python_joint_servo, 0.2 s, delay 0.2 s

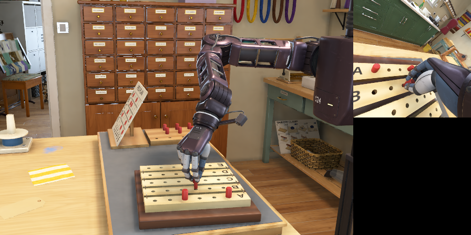R joints 95 13 -111 97 -119 44 -124, 497 110 111, 0 0 -100, 71 70 0, 5, tips 13 31 104, 20 48 105, 5 50 105, -8 36 47, -18 35 43. Torso joints 727. Base. Camera 683 905 480, -16 -95 -27, -99 16 2
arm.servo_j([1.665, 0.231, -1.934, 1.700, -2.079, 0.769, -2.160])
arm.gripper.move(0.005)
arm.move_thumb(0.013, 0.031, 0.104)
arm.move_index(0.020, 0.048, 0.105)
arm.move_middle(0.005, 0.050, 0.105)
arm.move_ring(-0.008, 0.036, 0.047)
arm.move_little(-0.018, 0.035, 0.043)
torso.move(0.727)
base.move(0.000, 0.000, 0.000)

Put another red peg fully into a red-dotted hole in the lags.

arm.servo_j([1.641, 0.227, -1.942, 1.689, -2.107, 0.760, -2.152])
arm.gripper.move(0.000)
arm.move_thumb(0.014, 0.042, 0.101)
arm.move_index(0.018, 0.042, 0.103)
arm.move_middle(0.005, 0.043, 0.102)
arm.move_ring(-0.008, 0.035, 0.048)
